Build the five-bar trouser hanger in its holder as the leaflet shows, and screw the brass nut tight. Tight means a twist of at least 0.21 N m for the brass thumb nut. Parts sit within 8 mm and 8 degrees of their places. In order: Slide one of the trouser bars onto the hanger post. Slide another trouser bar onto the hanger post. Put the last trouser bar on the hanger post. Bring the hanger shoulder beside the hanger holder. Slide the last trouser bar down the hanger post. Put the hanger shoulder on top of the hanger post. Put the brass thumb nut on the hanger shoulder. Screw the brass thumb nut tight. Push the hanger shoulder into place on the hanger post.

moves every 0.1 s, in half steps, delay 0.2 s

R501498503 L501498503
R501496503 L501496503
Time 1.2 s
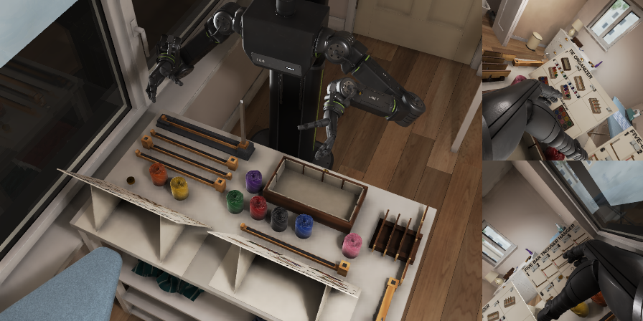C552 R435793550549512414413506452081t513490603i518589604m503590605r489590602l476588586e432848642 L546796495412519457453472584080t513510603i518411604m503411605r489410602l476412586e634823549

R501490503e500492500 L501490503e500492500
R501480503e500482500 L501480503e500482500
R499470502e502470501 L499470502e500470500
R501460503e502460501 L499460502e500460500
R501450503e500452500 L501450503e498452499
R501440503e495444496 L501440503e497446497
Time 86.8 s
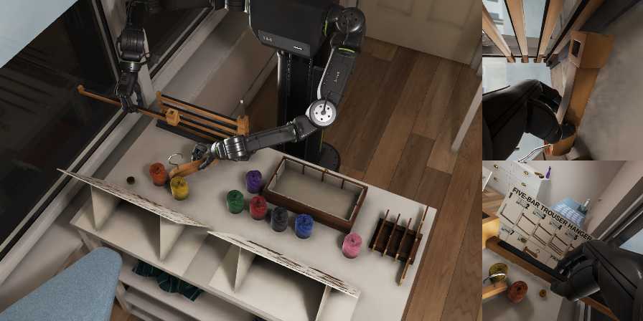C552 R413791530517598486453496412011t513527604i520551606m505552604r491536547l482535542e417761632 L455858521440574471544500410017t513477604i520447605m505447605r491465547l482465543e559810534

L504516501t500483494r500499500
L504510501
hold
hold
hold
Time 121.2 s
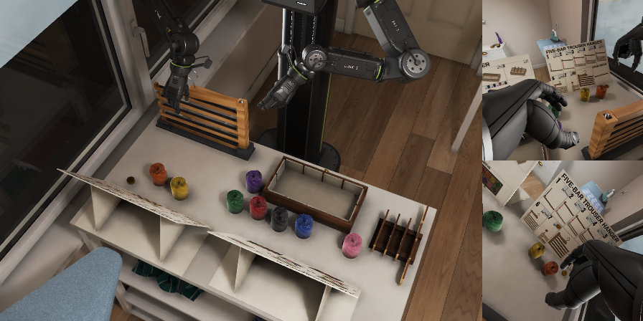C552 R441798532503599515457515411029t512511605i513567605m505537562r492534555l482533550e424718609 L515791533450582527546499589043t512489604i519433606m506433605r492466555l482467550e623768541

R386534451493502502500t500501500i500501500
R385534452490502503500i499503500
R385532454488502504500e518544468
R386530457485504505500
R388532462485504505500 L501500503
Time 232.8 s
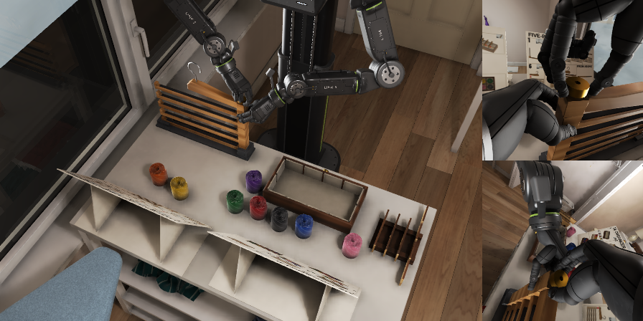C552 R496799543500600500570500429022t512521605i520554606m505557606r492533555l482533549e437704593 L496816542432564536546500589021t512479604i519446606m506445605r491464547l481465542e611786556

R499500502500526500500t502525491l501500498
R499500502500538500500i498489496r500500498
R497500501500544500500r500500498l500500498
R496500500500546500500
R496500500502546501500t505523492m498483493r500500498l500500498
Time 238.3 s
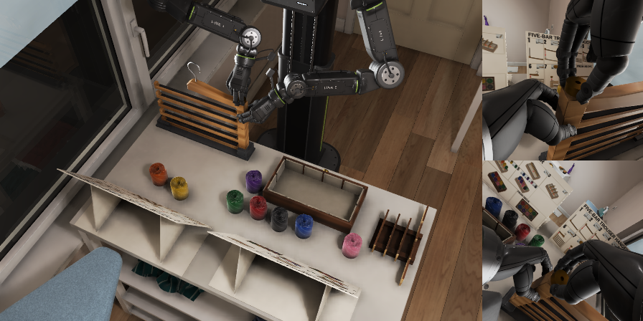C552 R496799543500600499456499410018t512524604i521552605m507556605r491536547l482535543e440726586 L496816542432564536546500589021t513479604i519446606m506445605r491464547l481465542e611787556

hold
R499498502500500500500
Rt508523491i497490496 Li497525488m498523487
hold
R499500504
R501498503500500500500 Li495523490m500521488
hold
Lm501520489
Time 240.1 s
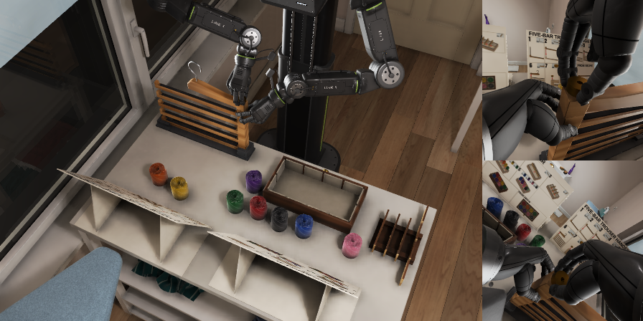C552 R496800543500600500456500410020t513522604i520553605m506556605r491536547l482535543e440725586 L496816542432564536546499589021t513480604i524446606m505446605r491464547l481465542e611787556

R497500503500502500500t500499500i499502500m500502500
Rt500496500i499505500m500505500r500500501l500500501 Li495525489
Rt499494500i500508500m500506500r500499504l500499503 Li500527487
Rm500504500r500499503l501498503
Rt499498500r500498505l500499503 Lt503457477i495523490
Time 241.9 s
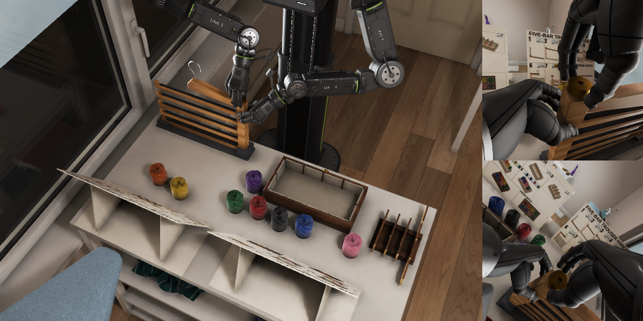C552 R496800543500600501476501403036t512515604i519564605m505563605r491534556l482533549e438720588 L496816542432564536546499589021t514481604i524447606m506446605r491464547l481465542e611786556

R500498504498394499500e466466545 Lt506457477i496526488
R501498503500392500500e476466534
R503498503501392498500
R502496501499410497500
R501494498497444497500
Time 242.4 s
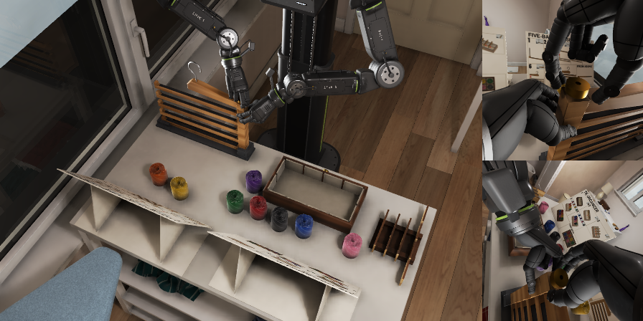C552 R496800544499600501543502410036t512515604i519563605m505563605r492534556l482533550e433712596 L496816542432564536546500589021t513480604i521447606m503446605r491464547l481465542e612786556

hold
hold
hold
R501498503500498500500
hold
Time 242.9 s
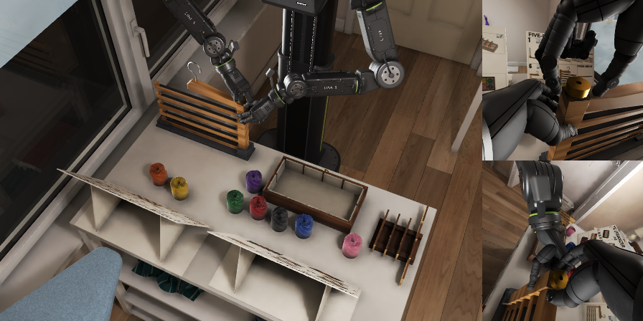C552 R496799543500600500570500428036t513515604i519563605m505563605r492534556l482533550e437704593 L496816542432564536546500589021t513480604i521447606m503446605r491464547l481465542e612786556

hold
R501500503
hold
R502500505
R504500506
hold
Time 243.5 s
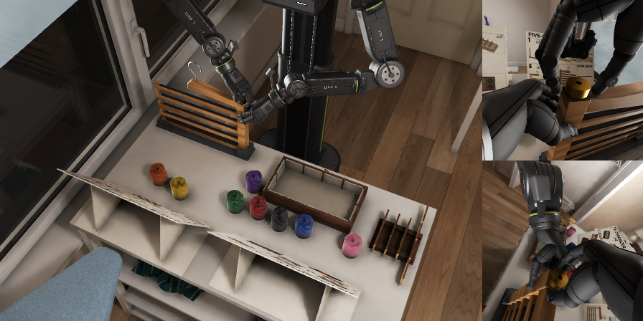C552 R496799543500600500570500429036t512515604i519563605m505563605r492534556l482533550e437704593 L496816542432564536546500589021t513480604i521447606m503446605r491464547l481465542e612786556

R502498505
hold
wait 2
Rt500502500i500498500m500497500
Rt500505500i500496500m500495500
Ri500496500m500495500
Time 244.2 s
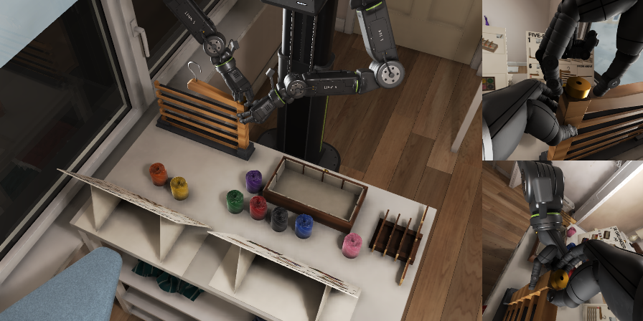C552 R496799544500600500570500429035t512515604i519563605m505563605r492534556l482533550e437704593 L496816542432564536546500589021t513480604i521447606m503446605r491464547l481465542e612786556

Rt500505500i500496500m500495500
Rt500504500i500496500m500495500
Rt500504500i500496500m500499500
Rt500499500i500496500 Lt504456476i495526487
Rt500499500i500496500
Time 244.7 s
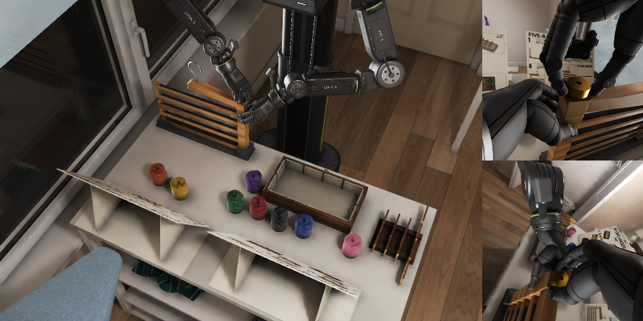C552 R496799544500600500570500429024t512521605i519557605m505557606r492534556l482533550e437704593 L496816542432564536546500589021t513480604i521447606m503446605r491464547l481465542e612786556

Rt501508498i500497499m500494498r500500499
Rt502518495i499493498m500490497r500500497l500500498
R501500503500502500500t502520494i499492497m500489496
R501500503500514500500t501517495m500491497
R500500500500528500500r500500498l500500498
R500500500500538500500i499493498r500500498 Lt505457477
R498500499500544500500r500500498l501500498
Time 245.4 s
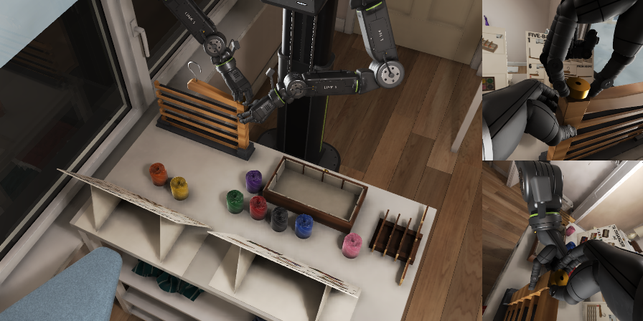C552 R496799544500600500565500424021t512522604i520555605m505556605r492534553l482533548e434708595 L496816542432564536546500589021t512480604i519446606m503446605r491464547l481465542e611786556

R497500501500546500500t503519494i499492498m499489496r500500498l501501498
R497498501500544500500t504521493m499488495r500500498
R497498501500534500500t505523492i498491497m499486494r500500498l500500498
Rt506522492r500501498l500500498
Ri498491497
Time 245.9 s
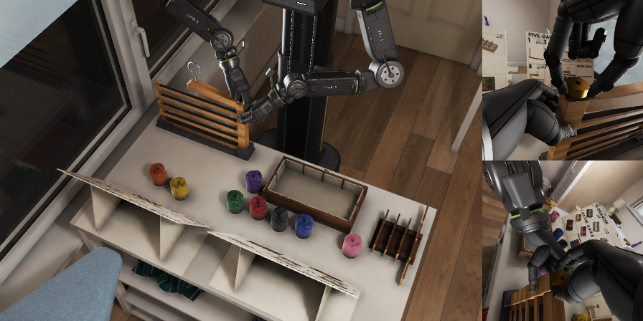C552 R496799544500600500538500408019t510524604i520554605m505557606r492533549l482534544e430718599 L496816542432564536546500589021t512480604i519446606m503446605r491464547l481465542e611786556

Rm499485494r500501499l500501499
hold
hold
R496498500499516502500t508521492r500501499
R496498500499530502500
R496498500499528502500
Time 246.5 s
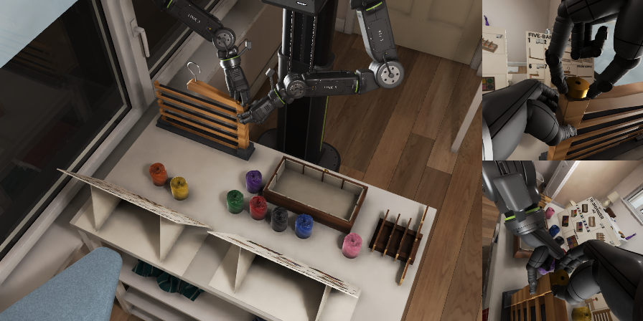C552 R496799544500600500535500406018t510525604i520554605m505557606r492535548l482535543e430720599 L496816542432564536546500589021t512480604i519446606m503446605r491464547l481465542e611786556

hold
hold
hold
hold
R495498502500518500500
R495498502500530500500
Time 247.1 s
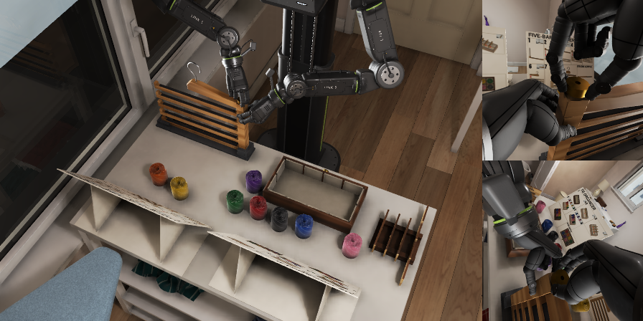C552 R496799543500600500524500403018t511525604i521554605m505557606r492535547l482535543e430722598 L496816542432564536546500589021t512480604i519446606m503446605r491464547l481465542e611787556

R495498502500528500500t507521492i498490497m499484493r499501499
R495498502499518502500
Lt503457477i497527487m501521489
hold
hold
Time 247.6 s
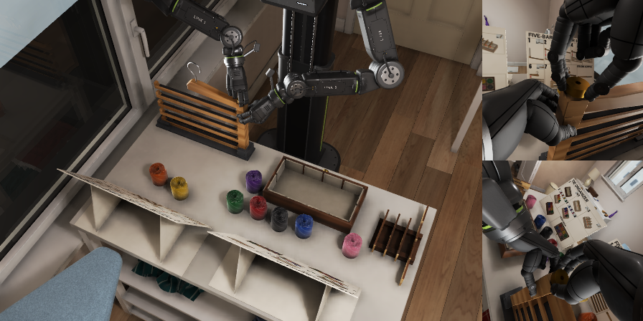C552 R496799543500600500511500401018t512525604i521554605m505557606r491536547l482535543e431725597 L496816542432564536546500589021t512480604i519446606m503446605r491464547l481465542e611787556

hold
R497498503500518500500e505498491
R497498503500530500500
R497498503500528500500
hold
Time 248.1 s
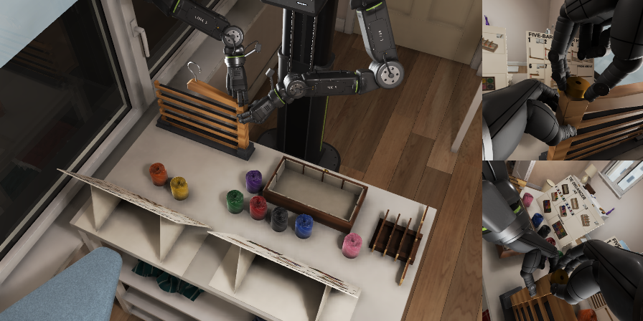C552 R496799543500600500503500400018t512525604i521554605m504557606r491536547l482535543e431725596 L496816542432564536546499589021t512480604i519446606m505446605r491464547l481465542e611787556

R495498502499508502500
hold
Rt508521492
hold
R495500502500510500500
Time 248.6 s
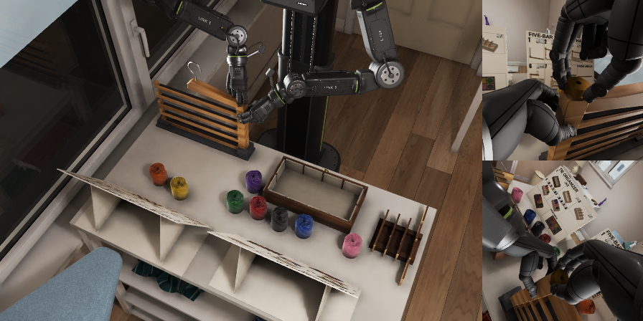C552 R496799543500600500496500400018t512525604i521554605m504557606r491536547l482535543e432726595 L496816542432564536546499589021t512480604i519446606m505446605r491464547l481465542e611787556

R495500502500524500500
R495498502500530500500
R494498504499524502500
hold
hold
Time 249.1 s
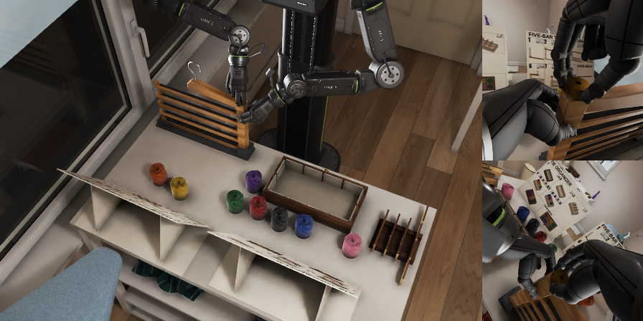C552 R496799543500600500483500401018t514525604i521554605m504557605r491536547l482535543e433728594 L496816542432564536546499589021t512480604i519446606m505446605r491464547l481465542e611787556

hold
hold
R495500502500518500500e512490485
R495500502500530500500e523480472
R495498502500528500500
Rt505521492i496490496m500485493
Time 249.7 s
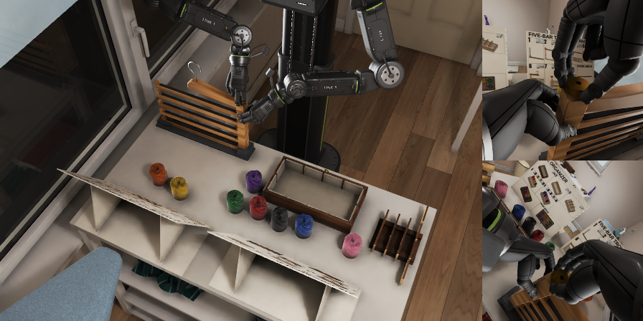C552 R496799543500600500478500402018t514525604i521554605m504557605r491536547l482535543e435727591 L496816542432564536546499589021t512480604i519446606m505446605r491464547l481465542e611787556

hold
hold
R494498504501504503500
hold
hold
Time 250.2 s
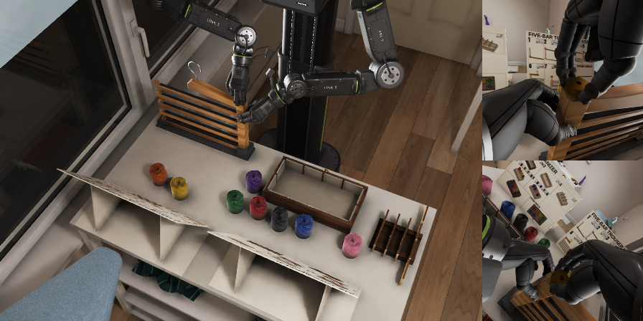C552 R496799543501600500469500405019t513524604i520554605m505556605r491536547l482535543e437726590 L496816542432564536546499589021t512480604i519446606m505446605r491464547l481465542e611787556

hold
R494500504500516500500e508492490
R494500504500530500500e521488478
R494498504500528500500
R494498504499518502500
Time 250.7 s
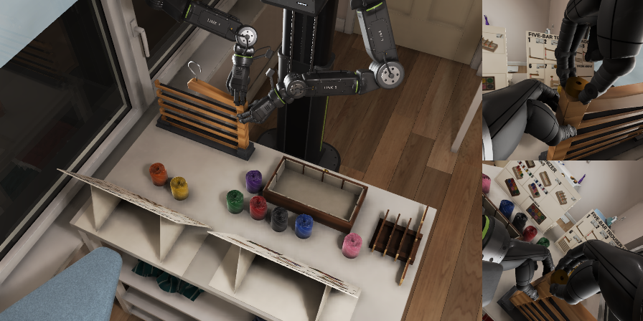C552 R496799543500600500465500406019t513524604i520554605m505556605r491536547l482535543e439725588 L496816542432564536546499589021t512480604i519446606m505446605r491464547l481465542e611787556

Rt506522492i498491497
hold
hold
R493500506502518501500e522472483 Le501496496
R493500506502532501500e541448466
